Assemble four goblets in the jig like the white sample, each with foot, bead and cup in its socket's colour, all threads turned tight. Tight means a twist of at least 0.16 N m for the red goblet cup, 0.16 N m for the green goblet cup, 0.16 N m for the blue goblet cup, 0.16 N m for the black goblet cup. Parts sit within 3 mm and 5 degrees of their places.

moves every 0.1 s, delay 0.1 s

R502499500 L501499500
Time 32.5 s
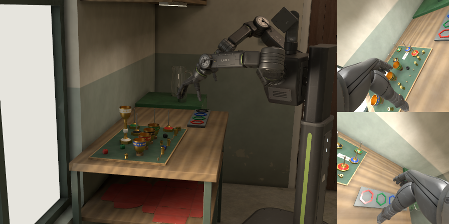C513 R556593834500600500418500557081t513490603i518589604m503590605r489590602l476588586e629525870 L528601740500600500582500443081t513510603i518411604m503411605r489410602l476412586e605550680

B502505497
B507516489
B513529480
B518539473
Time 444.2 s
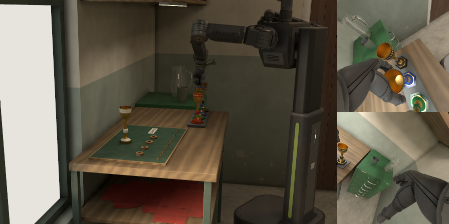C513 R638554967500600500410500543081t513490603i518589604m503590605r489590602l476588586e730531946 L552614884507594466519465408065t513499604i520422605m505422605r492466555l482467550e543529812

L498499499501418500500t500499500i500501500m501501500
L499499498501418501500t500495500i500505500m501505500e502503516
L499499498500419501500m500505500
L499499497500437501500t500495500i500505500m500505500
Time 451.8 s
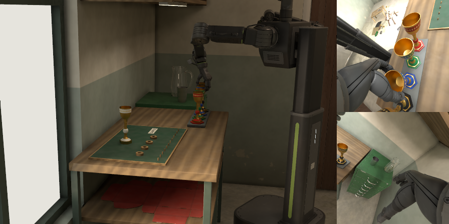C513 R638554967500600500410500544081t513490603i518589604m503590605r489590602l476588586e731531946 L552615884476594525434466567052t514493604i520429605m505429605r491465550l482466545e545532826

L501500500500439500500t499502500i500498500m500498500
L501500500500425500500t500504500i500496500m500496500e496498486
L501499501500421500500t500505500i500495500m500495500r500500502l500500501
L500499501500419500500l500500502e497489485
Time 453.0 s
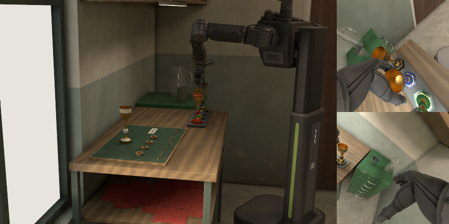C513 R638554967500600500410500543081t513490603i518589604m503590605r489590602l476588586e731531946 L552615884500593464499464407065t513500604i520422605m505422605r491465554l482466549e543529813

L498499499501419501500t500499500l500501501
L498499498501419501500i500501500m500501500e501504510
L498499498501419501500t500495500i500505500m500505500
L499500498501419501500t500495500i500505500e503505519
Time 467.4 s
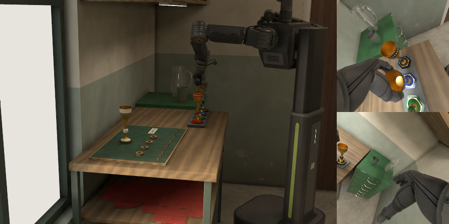C513 R638554967500600500410500543081t513490603i518589604m503590605r489590602l476588586e730531946 L552615884508594467523466409050t513491604i520429605m505428605r491466551l482467546e542530811

L502500497500573500500r500499498l500499498e500511505
L502500497500577500500t500485499i499509500m500509499l500499499
L502500497500579500500t500476496i499513499m500513498
L502500497500579500500t500473494i499515498m500515497r500499499l500499499e501514515
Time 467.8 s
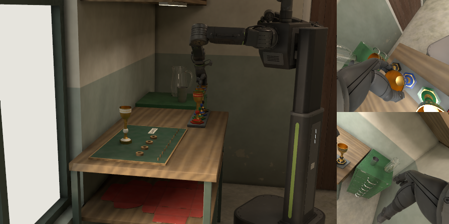C513 R638554967500600500410500544081t513490603i518589604m503590605r489590602l476588586e730531946 L552615884483594470453465419050t514491605i520429605m505428605r492466549l482466544e542533812

L501500496500579500500
L500500496500573500500t501477496i499514499m501514498r500499499
L500500497500564500500t500479497i499512499m501512498r500499499e503505518
L500500498500551500500t500482497i499510499m501510498
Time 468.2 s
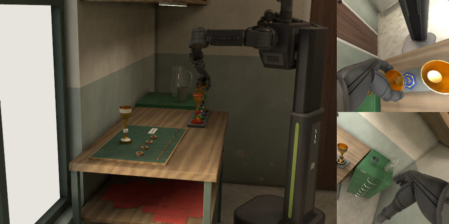C513 R638554967500600500410500543081t513490603i518589604m503590605r489590602l476588586e730532946 L552615884467594493408466480049t514490604i520429605m505428605r492465548l482465543e543538816

L499500498500540500500t498485498i499509499m501509498
L499499498499527500500t497486499m501508499
L499499498499516501500t495487499i500509500
hold
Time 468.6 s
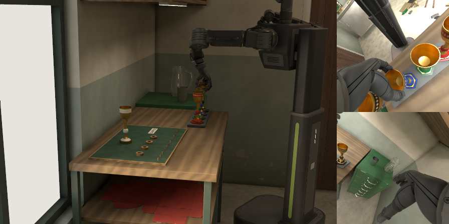C513 R638554967500600500410500543081t513490603i518589604m503590605r489590602l476588586e730532946 L552615884468594507408467520049t516490605i518429605m505429605r492464547l482465543e544539819

L500500498500503501500t494485498i501511500m501509499
Lt494482497i501513499m501510498
Lt494480496m501511498
L500499499500502501500t494481496
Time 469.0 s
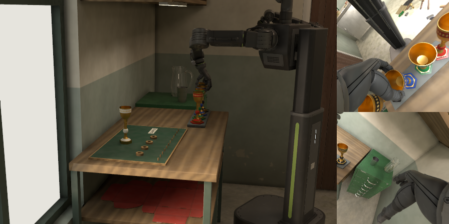C513 R638554967500600500410500543081t513490603i518589604m503590605r489590602l476588586e730532946 L552615884468594509409467523049t515490605i520429605m505429605r492464547l482465543e544539820

L500499499500508501500t494482497i499511499m501510499e501495506
Re499498500 L500499499500512501500t494484498i499510500m501509499e502491508
L500499499500511501500t494486498i499509500m501508499
Lt494488498i499507500m501508499
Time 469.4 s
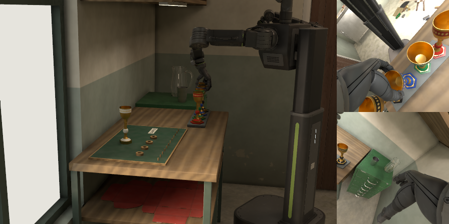C513 R638554967500600500410500543081t513490603i518589604m503590605r489590602l476588586e730532946 L551615884468594511411467530048t514490605i520430605m505429605r492464547l482465543e544538821

Lt493488498i500506499
Lt493489498
Lm501507499
Lt493490499i499504500
L500499499500505501500
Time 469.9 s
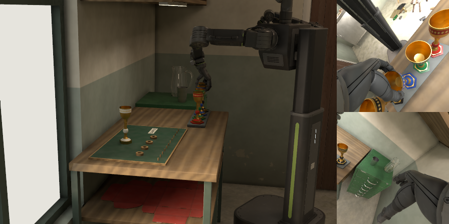C513 R638554967500600500410500543081t513490603i518589604m503590605r489590602l476588586e730532946 L551615884469594512412466533048t514490604i521431605m505429605r492464547l482465543e544537822

Re498499501 L500499499500511501500e502496506
L500500499500512501500t494489498i500505500
Lt494487498i500506500m501508499
L501499499500505500500
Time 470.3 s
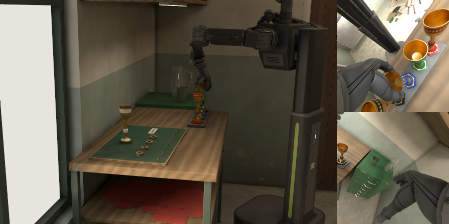C513 R638554967500600500410500543081t513490603i518589604m503590605r489590602l476588586e730532946 L551615884469594515415466541048t513490605i520431605m505428605r492464547l482465543e544536822

Lt493487498
Lt493488498i500505500
hold
L500500499500500501500t495492499i500503500m501505499
L501500500500499501500t499498500i500501500m500501500
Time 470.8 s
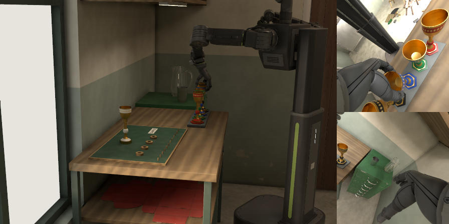C513 R638554967500600500410500543081t513490603i518589604m503590605r489590602l476588586e730532946 L551615884470594516416467542048t513490604i520431606m505428605r492464547l482465543e544536823

L501500500500498501500t500501500i500499500m500499500
L501500500500497501500t500502500i500499500m500499500
L500497500t499502500i500498500m500498500
L500490499500501500500t499502500i500497500m500497500
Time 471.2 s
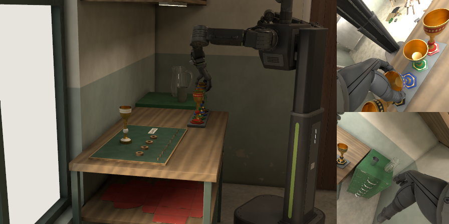C513 R638554967500600500410500544081t513490603i518589604m503590605r489590602l476588586e730532946 L552615884469594515415466540052t514492605i521430606m505427605r492464547l482465543e544536823

L500481498500504500500t499507500i499493500m500494500r500500501l500500501e501485501
L501469498t499510500i499490500m500491500r500501504l501502502e502473499
L502462497500499500500m500495500r500501503l500501504e503467498
L506459493500487500500r500501505l500501503
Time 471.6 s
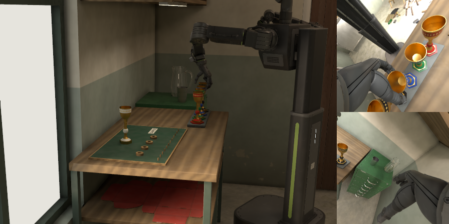C513 R638554967500600500410500544081t513490603i518589604m503590605r489590602l476588586e730532946 L552609884470594516416466543069t513501605i520420606m505419605r492465550l482467544e545532822

L510462487500473500500r500501504
L516466481500457500500r500501504l500500501
L520471476500446500500r500500502l500500501
L522474474500441499500
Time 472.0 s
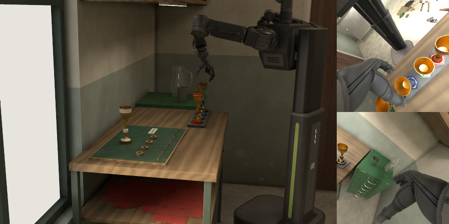C513 R638554967500600500410500543081t513490603i518589604m503590605r489590602l476588586e730532946 L555597880465594506408465516072t513503605i520418606m505419605r492466555l482467547e545523817

L522478475500443499500r500500501l501500501
L519482479500452499500l501500501e503483467
L514487484500463499500l500500501e504485477
L509491490500477499500l500500502e503491486
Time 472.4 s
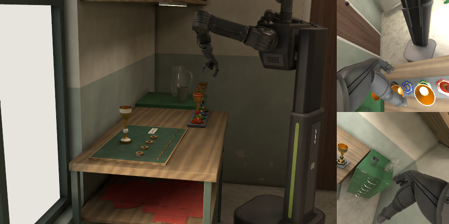C513 R638554967500600500410500543081t513490603i518589604m503590605r489590602l476588586e730532946 L560591873467594488413465466072t513503605i520418606m505419605r492466556l482467548e545517804

Le501496493
L502498497500496499500
hold
hold
